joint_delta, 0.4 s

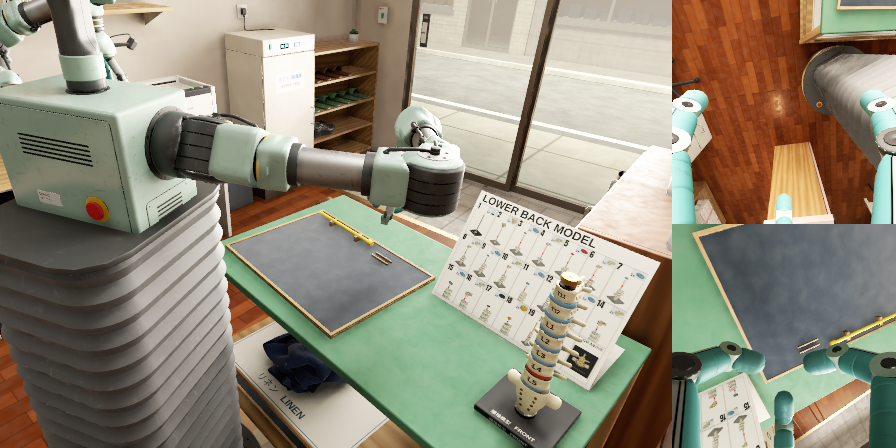R joints 62 88 -63 109 126 -91 35, 388 -449 248, 14 25 -96, 97 18 18, 38, tips 0 -27 132, 23 14 132, -24 14 132. L joints 112 61 -75 122 -119 146 -80, 344 293 454, 0 0 -100, 0 -100 0, 142, tips 0 82 147, 71 -41 147, -71 -41 147. Torso joints 443. Base. Camera -592 -663 778, 82 28 -49, 34 -94 3

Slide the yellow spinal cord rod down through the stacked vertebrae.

R504261454325388440247501t500501500i500501500m500500500 L500501501501501500500500 B500500500
